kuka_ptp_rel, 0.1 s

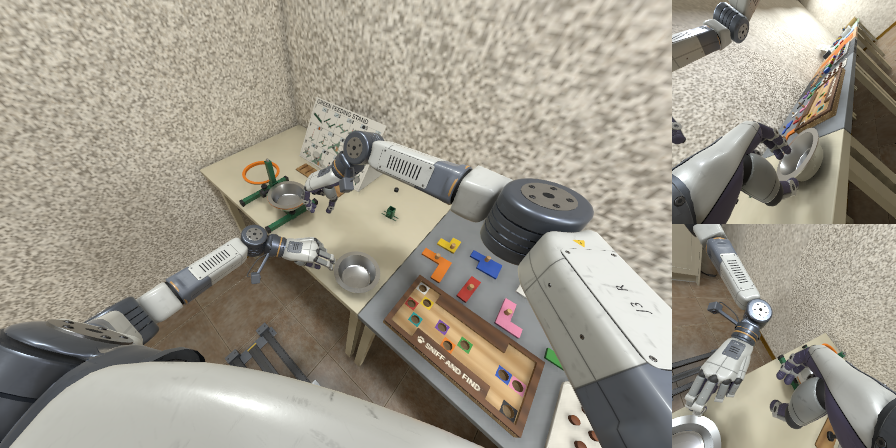R joints 84 -5 -93 55 110 -54 -41, 555 197 1104, -1 0 -100, -6 100 0, 30, tips 15 24 124, 24 69 126, 6 70 126, -10 40 66, -21 39 60. L joints 10 42 -28 89 116 -55 -100, 469 166 942, 25 -51 -82, -5 84 -54, 34, tips 14 -22 124, 24 -71 125, 7 -71 125, -9 -40 66, -22 -39 60. Torso joints 870. Base. Head 17 50. Camera 124 22 1578, 62 19 -76, 29 -96 0

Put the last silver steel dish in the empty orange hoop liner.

R: GRIP(29.8)
L: PTP_REL {A1 -0.63, A2 -1.39, A3 0.91, A4 -1.81, A5 2.14, A6 -0.35, A7 0.22}
L: GRIP(34.1)
